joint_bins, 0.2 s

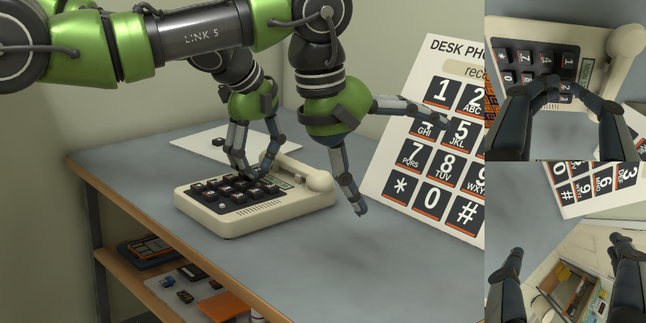R joints 10 -6 104 0 -91 0, 533 -300 1012, 72 -12 -68, 67 -12 73, 126, tips 0 -75 146, 12 74 147, -12 74 147. L joints -35 2 82 -34 -56 -121, 475 7 909, 3 -2 -100, 98 19 2, 14, tips 0 15 145, 12 -17 147, -12 -16 147. Torso joints 838. Base. Camera 23 -1002 1339, 36 86 -35, 92 -40 -3

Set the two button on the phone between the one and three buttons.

128 128 128 128 128 128 255 128 128 128 128 128 128 128 128 128 128 128 128 128 128 128 1 128 129 129 128 129 127 128 128 128 128 128 128 128
